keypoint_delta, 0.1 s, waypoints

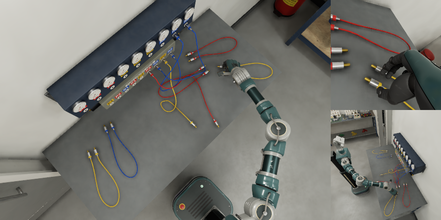R 352 1280 536, -11 99 4, 6 -4 100, 24, tips 15 27 124, 24 66 126, 6 66 125, -10 41 66, -21 39 60. Base. Camera 1322, 0 97 22, 100 0 0

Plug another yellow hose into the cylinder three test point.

R494524502500500494501500503t500500500i500500500m500500500r500500500l499500499 B500500500
